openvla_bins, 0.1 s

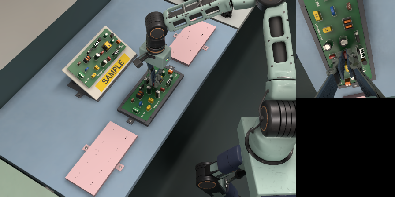R 24 -65 1413, 0 59 81, -85 -43 31, 7. Base. Camera 1158, 0 -59 -81

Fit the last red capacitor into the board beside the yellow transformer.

128 129 130 128 128 128 0 128 128 128
